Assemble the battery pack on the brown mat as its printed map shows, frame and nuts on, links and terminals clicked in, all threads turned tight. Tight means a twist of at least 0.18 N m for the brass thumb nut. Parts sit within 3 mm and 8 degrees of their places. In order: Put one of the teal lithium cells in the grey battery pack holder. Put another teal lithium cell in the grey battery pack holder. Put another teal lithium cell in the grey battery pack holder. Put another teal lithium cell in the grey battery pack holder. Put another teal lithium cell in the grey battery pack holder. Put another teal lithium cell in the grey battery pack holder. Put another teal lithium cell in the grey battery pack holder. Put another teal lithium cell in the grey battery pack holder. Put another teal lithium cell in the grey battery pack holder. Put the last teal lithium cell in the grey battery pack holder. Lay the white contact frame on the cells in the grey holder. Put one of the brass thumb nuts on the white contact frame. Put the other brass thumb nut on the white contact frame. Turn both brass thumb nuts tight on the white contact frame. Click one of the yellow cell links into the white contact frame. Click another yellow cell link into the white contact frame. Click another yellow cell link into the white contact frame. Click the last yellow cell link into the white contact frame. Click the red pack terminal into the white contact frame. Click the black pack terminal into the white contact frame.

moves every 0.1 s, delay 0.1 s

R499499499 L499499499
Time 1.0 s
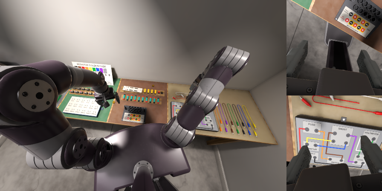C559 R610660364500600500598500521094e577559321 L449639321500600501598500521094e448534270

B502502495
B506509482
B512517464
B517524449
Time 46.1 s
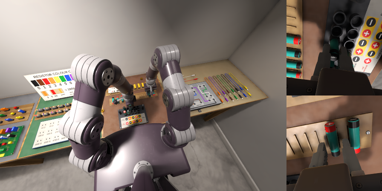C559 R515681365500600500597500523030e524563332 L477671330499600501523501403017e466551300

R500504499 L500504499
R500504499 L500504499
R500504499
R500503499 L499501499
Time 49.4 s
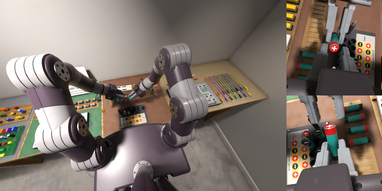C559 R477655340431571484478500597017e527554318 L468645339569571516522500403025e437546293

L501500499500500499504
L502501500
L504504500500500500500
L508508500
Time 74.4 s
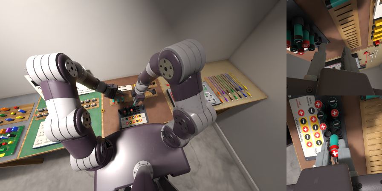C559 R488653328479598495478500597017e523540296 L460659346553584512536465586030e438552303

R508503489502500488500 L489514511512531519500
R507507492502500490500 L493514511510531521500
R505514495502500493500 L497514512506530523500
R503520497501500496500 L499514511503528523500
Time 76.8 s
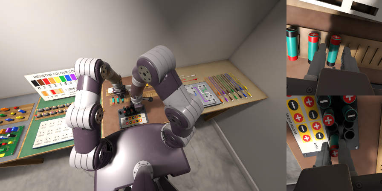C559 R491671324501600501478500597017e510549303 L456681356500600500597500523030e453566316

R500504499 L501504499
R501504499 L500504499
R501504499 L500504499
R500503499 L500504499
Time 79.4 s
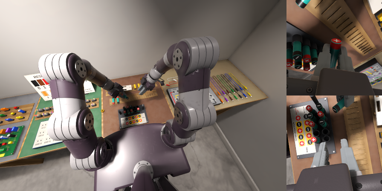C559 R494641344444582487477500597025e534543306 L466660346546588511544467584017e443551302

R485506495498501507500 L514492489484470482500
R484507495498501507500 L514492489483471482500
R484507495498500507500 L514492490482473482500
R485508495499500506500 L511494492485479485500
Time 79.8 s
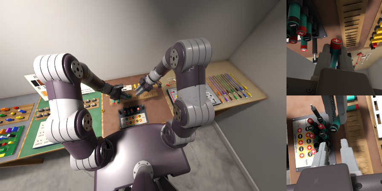C559 R488644343436575485478500597025e533547311 L473657342562577515497484599017e441552302

R485510495499500505500 L508495494489486489500
R485511495 L505497496494492494500
R487511496
R490509497
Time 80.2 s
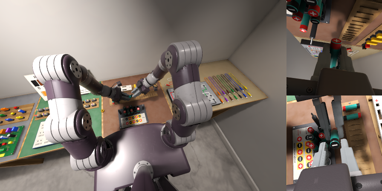C559 R481649341432571484477500597025e530551314 L475656340569571516477500597017e440553302

R494506497 L500499499500500500500
R497503498
hold
hold
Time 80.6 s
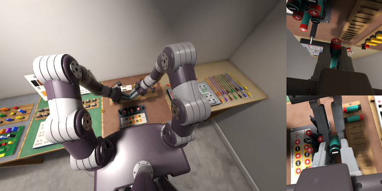C559 R479651341432571484477500597025e529552315 L475656340569571516477500597017e440553302

hold
R501499499500500501489
hold
hold
R500499499 L500499499
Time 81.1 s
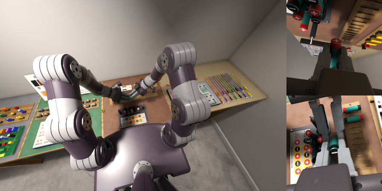C559 R479651341431570484477500597017e529552315 L475656340569571516477500597017e440552302

hold
R500499499500500500496
hold
hold
L500499499500500500513
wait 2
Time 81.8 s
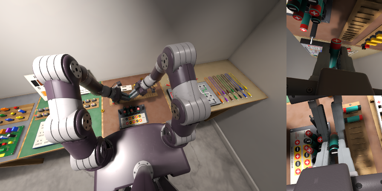C559 R479651341431571484477500597017e529552315 L475656340569571516477500597030e440552302

L498497499
R501499499500500499500 L493493498
R502500497501500496500 L488489497502502501500
R505501494503500489500 L482491498506507504500
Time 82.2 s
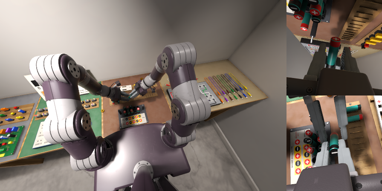C559 R479651341433572484478501597017e529551314 L473654340569571516478499598030e438551300

R509502490505500481500 L478496501510513508500
R512502488506500475500 L475503505515520512500
R514502488506499472500 L474510508518525515500
R513501490506499473500 L474515509519528517500
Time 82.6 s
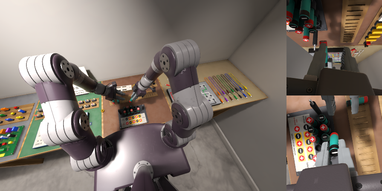C559 R484653337459591490477501597017e525544306 L463655342561578514506478597030e436550300

R512501491506500476500 L475516510519530517500
R510500492505500481500 L476515510517531517500
R508500493504500485500 L478514509515531517500
R507502495503500487500 L482514509512531519500
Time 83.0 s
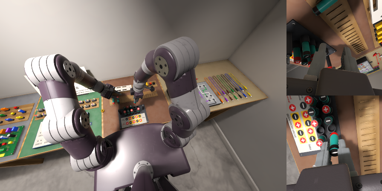C559 R488653333486599497478500597017e521541300 L452661346547588511552463577030e435553303

R506506496503500489500 L487514509509530522500
R505512497502500493500 L491514509505530523500
R503519497501500496500 L493515509503529524500
R502522498501500497500 L495518509501523522500
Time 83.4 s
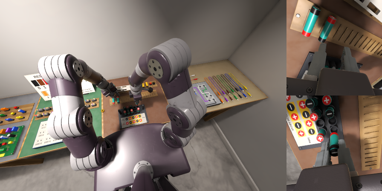C559 R489658332498600499478500597017e516544302 L448668350520598504589480542030e441556307

R501521499 L497519508499517518500
R501515499500500499500 L498518504498510513500
R501508499 L499514501499504508500
R501503499 L500507500500500504500
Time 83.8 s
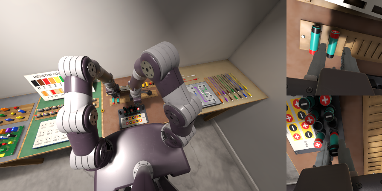C559 R489665332500600499477500597017e512548305 L446675353501600501596498526030e447561312

hold
hold
L500499498500500500500
R500499499
R500501499 L500501499
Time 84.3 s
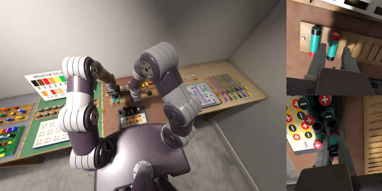C559 R490665332500600500477500597017e512548306 L446676353500600500596500527030e447561313

R500502499 L500503499
R500504499 L500504499500501500500
R500504499501500500500 L500504499
R500504499 L500504499
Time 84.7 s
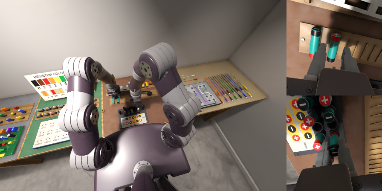C559 R489667332500600500477500597017e511549307 L446677353500600500597500526030e447563313

R501504499 L500504498500501500500
R501505499 L500504498
R500505499 L501505499
R500505499 L501505500
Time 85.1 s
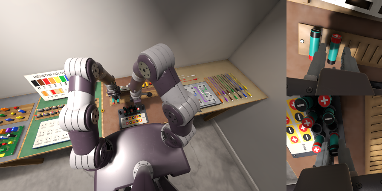C559 R489669332500600500478500597017e510550308 L446680353500600500597500525030e447564314

R500504499 L500504500
R500504499 L500504499
R500504499 L500504499
R501504499 L501504499
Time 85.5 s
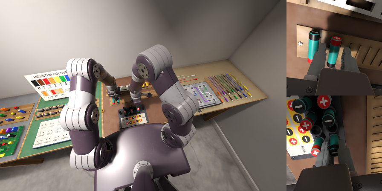C559 R489672332500600500477500597017e509552309 L446682353500600500597500525030e447566315

R501504499 L500504499
R500503499 L500504499
L500504499
hold
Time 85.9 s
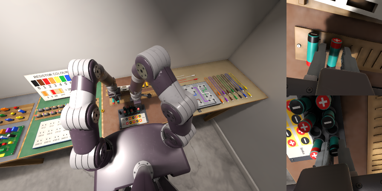C559 R489673332500600500478500597017e508553310 L446684353500600500597500525030e447567316

hold
hold
hold
R500499499500500500510 L500499499500500500484
R500499499500500500508
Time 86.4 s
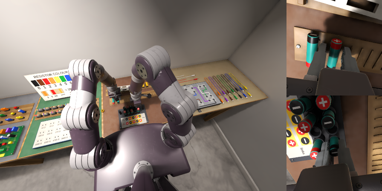C559 R489673332500600500477500597023e508552310 L446684353500600500597500525028e447567316

hold
hold
R500497499 L500498499
R500493499 L500496499500500500496
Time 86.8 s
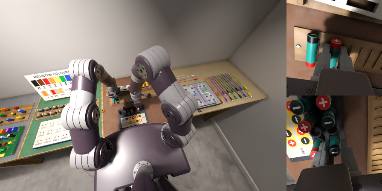C559 R489673332500600500477500597025e508552309 L446684353500600500597500525017e447567316

R501484500500500501500 L502488498501498499500
R503473503500500503500 L504479496501496496500
R506462508498500508500 L510469493501490490500
R509456512496500514500 L517462490501483483500
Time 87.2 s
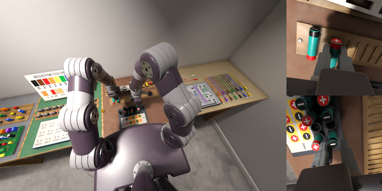C559 R491663334495600499477500597025e515546305 L448676351507600502595493531017e446561312

R511454518493500523500 L522461489501476479500
R512456521492500530500 L524465488499472477500
R508463521493500531500 L524475489495469478500
R503472517494500528500 L523484491491468480500
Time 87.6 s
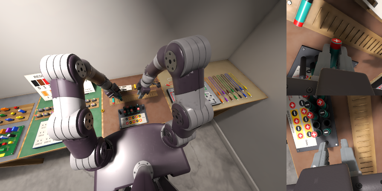C559 R495645342459591490477500597025e531541304 L457663347534594508570469564017e442552303

R496485509496500520500 L522490492488467481500
R490497502497500513500e504505507 L522492491487467482500e496497501
R486504497498500509500e498506514 L521492491486468482500e498497501
R485506496498501508500 L521492491484469482500
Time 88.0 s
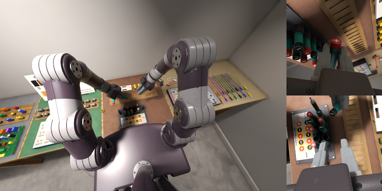C559 R491643344440579486477500597025e534544308 L466660344552585512525471592017e440552302

R485507495498501507500 L521492491482471481500
R485507495499500507500 L521493492482473482500
R485508495499500506500 L517494493486479485500
R485509495499500504500 L512495494489486489500
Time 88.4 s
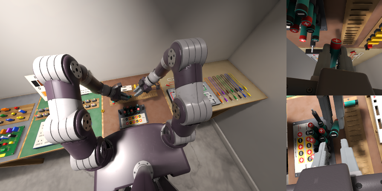C559 R485646342433572484477500597025e532548313 L474658341566573516484493599017e440553302

R485511495 L506497497494493494500
R486512496500500501500
R490510497 L500499499
R494506498 L500499499500500500500
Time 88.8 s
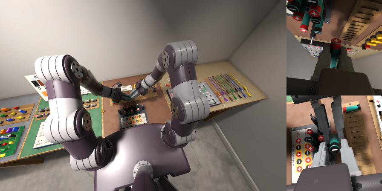C559 R479651341431571484477500597025e529551316 L475657340569571516478500597017e440553303

R498502498
hold
hold
hold
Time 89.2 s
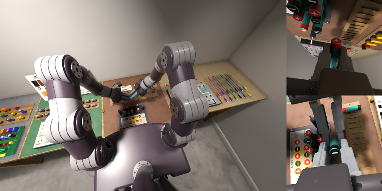C559 R479652341431571484477500597025e528552316 L475657340569571516478500597017e439553303

R500499499500500500489 L500499499
hold
hold
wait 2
R500500499500500501496
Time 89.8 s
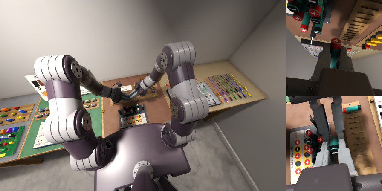C559 R479652341431571484477500597018e528552316 L475657340569571516478500597017e440553303

hold
R500499499500500500500
hold
hold
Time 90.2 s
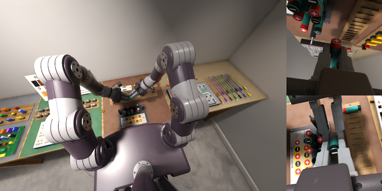C559 R479652341431571484477500597017e528552316 L475657340569571516478500597017e439553303

L500499499500500500513
hold
L500499498
L498497498
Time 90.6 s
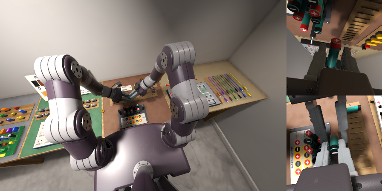C559 R479652341431571484477500597017e528552316 L475657340569571516478500597030e439553303

R501499498500500498500 L493493498
R502500495501500495500 L487489497502502501500
R503501488503500488500 L479491498506508505500
R505502482505500481500 L473496500511514509500
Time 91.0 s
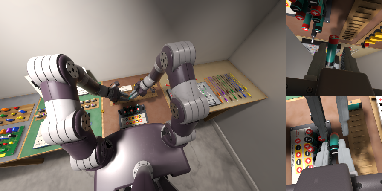C559 R479653339437576485478501597017e527549313 L470654339568572515482496598030e437551299

R507502476506499475500 L469504504516521512500
R508502474506499471500 L467510507519526515500
R508501477506500473500 L467514508520529516500
R507500481506500477500 L467515509519531517500
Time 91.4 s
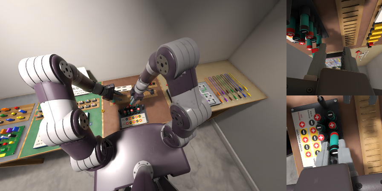C559 R482654329470595492478501597017e522542301 L457657342558581513519471594030e433552300

R506500484505500482500 L468516509517532517500
R505500487504500485500 L470515509516533518500
R505503489502500488500 L475515508513532519500
R504507492502500490500 L481514508509531521500
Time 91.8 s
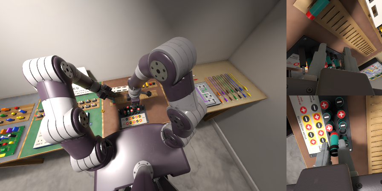C559 R484654324492600498477500597017e517540296 L444664346542590509565463566030e432555303

R503515495502500493500 L485514509506531523500
R503520497501500496500 L487515509504530524500
R502522498500500498500 L490518508501525522500
R501519499 L493520507499519519500
